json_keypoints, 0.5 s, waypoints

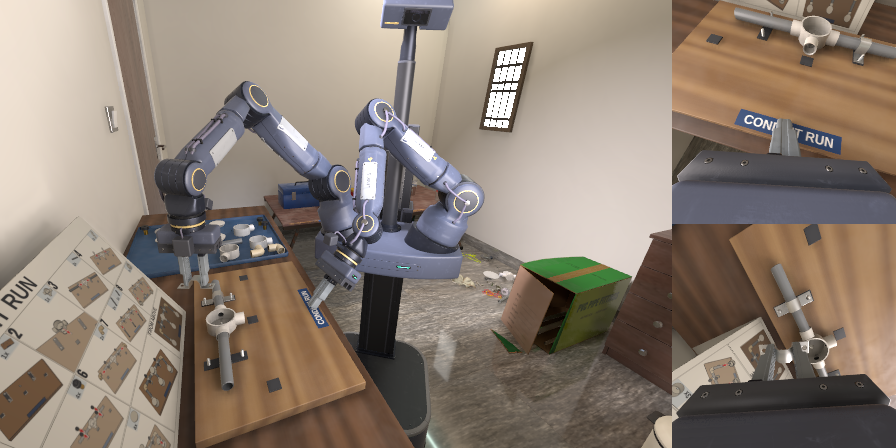R 509 -390 116, 0 0 -100, -28 96 0, 24. L 415 -150 36, 50 -46 -73, -67 -74 1, 0. Base. Camera 1002 16 478, -91 -19 -36, -22 98 4
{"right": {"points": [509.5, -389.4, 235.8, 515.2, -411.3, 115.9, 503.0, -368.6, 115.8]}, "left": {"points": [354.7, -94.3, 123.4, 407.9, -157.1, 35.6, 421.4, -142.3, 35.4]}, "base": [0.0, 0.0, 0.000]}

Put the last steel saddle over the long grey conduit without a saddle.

{"right": {"points": [585.8, -291.4, 231.3, 591.5, -300.4, 111.4, 580.7, -283.0, 111.3]}, "left": {"points": [352.4, -91.9, 110.4, 402.6, -150.8, 18.2, 416.2, -135.7, 18.2]}}
